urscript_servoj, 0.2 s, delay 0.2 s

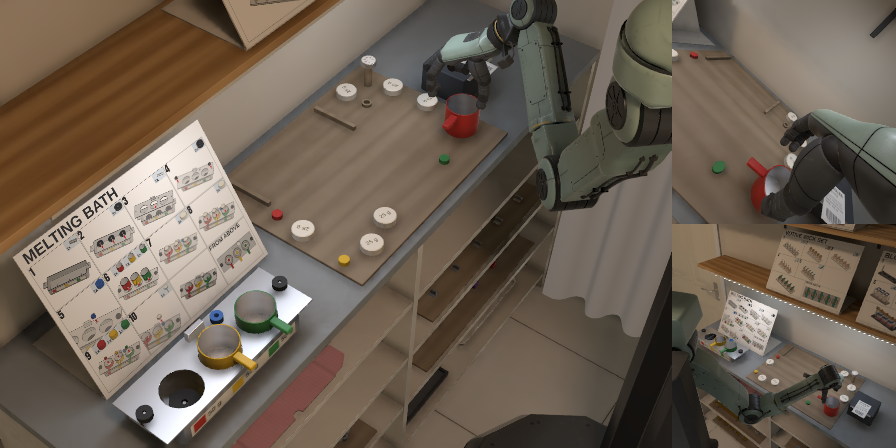R joints 79 25 98 30 -98 -43, 295 -539 121, 0 1 -100, 91 -42 0, 85, tips 20 4 149, 30 108 150, 8 108 150, -13 49 80. Torso joints 704. Base. Camera 479 1080 1422, 3 -69 -72, -100 -4 0
servoj([1.3862, 0.4395, 1.7071, 0.5205, -1.7152, -0.7556])
rq_move(68)
set_thumb([0.020, 0.004, 0.149])
set_index([0.030, 0.108, 0.150])
set_middle([0.008, 0.108, 0.150])
set_ring([-0.013, 0.049, 0.080])
set_torso([0.704])
set_base([0.000, 0.000, 0.0000])

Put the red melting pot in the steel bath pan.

servoj([1.4154, 0.4676, 1.6621, 0.4932, -1.6764, -0.7353])
set_middle([0.008, 0.109, 0.150])
set_base([0.000, 0.000, -0.0004])
